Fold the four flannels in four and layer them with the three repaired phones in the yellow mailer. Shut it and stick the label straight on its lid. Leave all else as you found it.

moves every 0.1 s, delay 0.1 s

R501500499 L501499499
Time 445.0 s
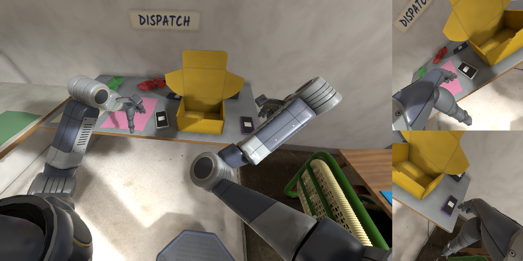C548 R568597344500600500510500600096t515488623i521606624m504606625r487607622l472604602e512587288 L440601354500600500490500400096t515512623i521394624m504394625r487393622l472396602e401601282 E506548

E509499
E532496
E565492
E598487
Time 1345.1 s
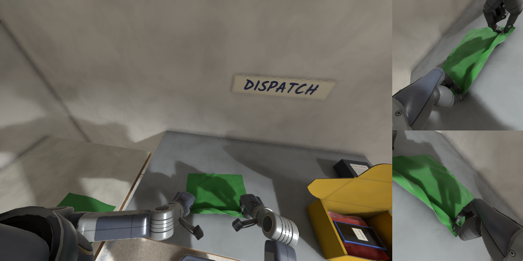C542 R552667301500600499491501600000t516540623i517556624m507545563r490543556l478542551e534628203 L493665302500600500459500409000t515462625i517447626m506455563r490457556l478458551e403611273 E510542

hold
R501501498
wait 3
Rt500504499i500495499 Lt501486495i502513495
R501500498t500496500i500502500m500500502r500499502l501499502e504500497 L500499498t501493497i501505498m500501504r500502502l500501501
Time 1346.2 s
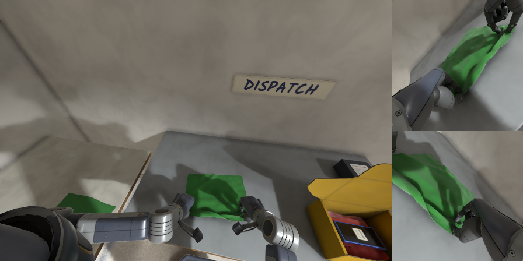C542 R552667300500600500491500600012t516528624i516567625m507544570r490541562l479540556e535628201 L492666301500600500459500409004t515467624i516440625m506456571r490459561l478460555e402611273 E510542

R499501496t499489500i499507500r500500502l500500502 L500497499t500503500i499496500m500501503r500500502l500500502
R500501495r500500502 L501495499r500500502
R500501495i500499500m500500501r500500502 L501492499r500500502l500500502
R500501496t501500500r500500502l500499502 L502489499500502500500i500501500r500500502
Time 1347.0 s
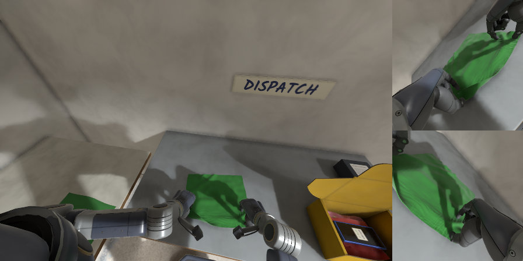C542 R552667298500600500491500600020t515522624i516570625m507544573r490541565l479539559e533626199 L494659301500600500454500411011t515472624i515435625m506457574r490460566l478460559e402610275 E510542

Rt500493501i499506501m499500502r500500502l500500502 L503493502500502500500
R500500499t500488502i499508502r500500502l500500502
Rt500486502m500500502
Rt500490502m500500502r500500502l500500501
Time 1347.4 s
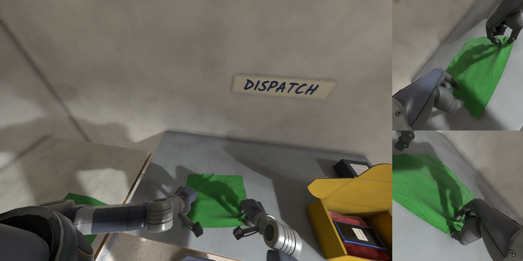C542 R552667297500600500491500600018t515524624i515571625m506544573r490541564l479539558e533626199 L495656302500600500451500413011t515471624i515435625m506457574r490460566l479461560e403609276 E510542

Rt500492501l500500501
hold
Rt500496501
Rt500498501
Rt500499500
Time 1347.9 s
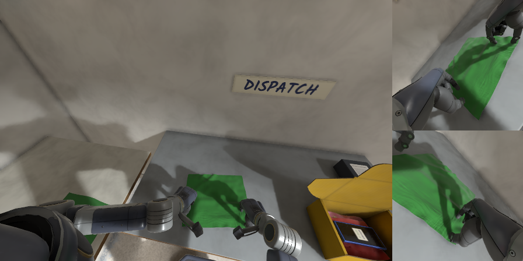C542 R552667298500600500491500600025t515518625i515572626m506544574r490540566l478539559e533626199 L495656303500600500451500413011t515471624i515435625m506457574r490460566l479461560e403609276 E510542

Rt500499500
Rt500500499
R500501499t500501500i500499500 Lt500506500i500494500
R500500499t500507499i500494499m500500499r500500499l500500499 L501499499500501500500
R500497499t500504500i500499500m501500500r500499500l501500500 L502498499500502500500
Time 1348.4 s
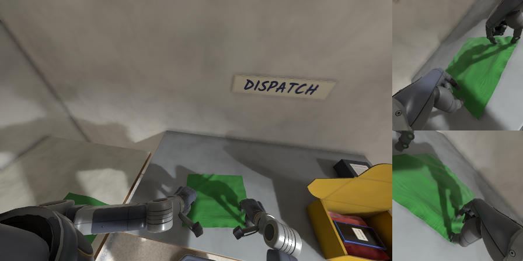C542 R552667297500600500491500600025t515518625i515572626m506544574r490540566l478539559e533626199 L495656303500600500451500413012t515472624i515434625m506457574r490460566l479461560e403609276 E510542

R500495499t500505499i500495499m500500499 L503497499500503500500
R500493500500499500500t500501500i500502500m500500501r500500501l500500501 L504497498500504500500
R500491500t500499500 L505497498500504500500
R500489500500499500500t500499500 L507497497500505500500
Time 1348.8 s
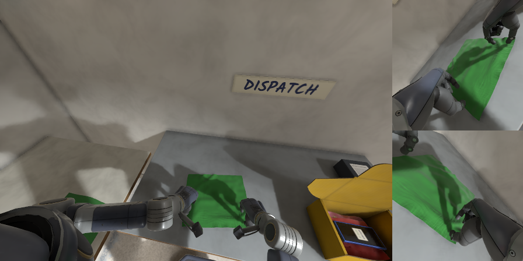C542 R552665298500600500490500599018t515523624i515569625m506543574r490540566l479539560e534627200 L496655302500600500446500416019t515477624i515429625m506457574r490460566l479461560e403609278 E510542

R500489501500497500500 L509497497500507500500
R499489503500494500500 L510496497500509500500e503494512
R499488507500491500500 L512497496500511500500e503492515
R498488510500489500500 L513497496501513500500
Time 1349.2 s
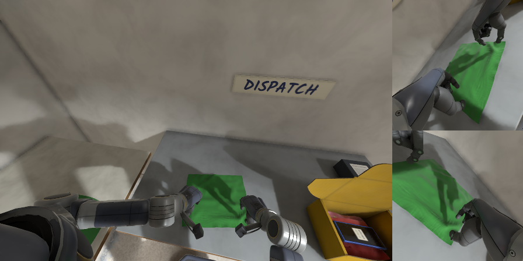C542 R552661299500600500485500599020t515522624i515571625m506544575r490540566l478539560e536628202 L500654302500600500438500421019t515477624i515429625m506457574r490460566l479461560e404608282 E510542

R497488514500488500500 L514498496500514500500
R496489516500487500500 L515498495500514500500
R496492517500488500500 L515498495500514500500
R496494517500488500500 L514498495500514500500
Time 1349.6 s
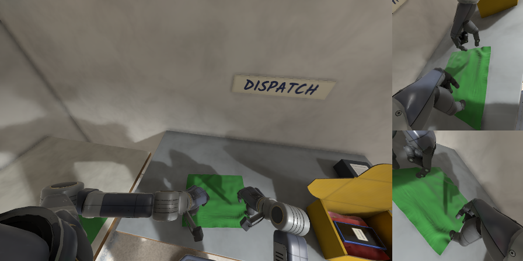C542 R550655306501600500465500594020t515522624i515571625m506544575r490540566l478539560e548635215 L506653300499600500422500438019t515477624i515429625m506457574r490460566l479461560e408603290 E510542

R494497517500485501500 L512499495500512500500
R492499517500483501500 L511501495500511500500
R490499518500482500500 L511502496500510500500
R489499519500481500500 L511502496500510500500
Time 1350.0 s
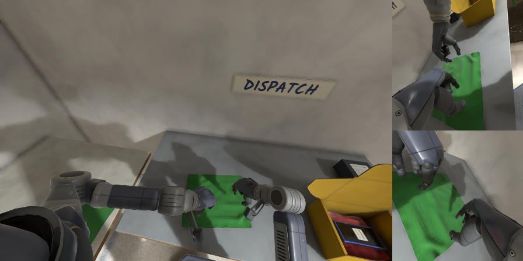C542 R547654313500600499444501583020t515522624i515571625m506544575r490540566l478539560e557636227 L512653298499600500412499453019t515477624i515429625m506457574r490460566l479461560e411600296 E510542

R488500520500481500500 L510503496500510500500
R486500520501481501500 L510504496500510500500
R485499520501482501500 L509504496500510500500
R486499519500482500500 L508504496499510500500
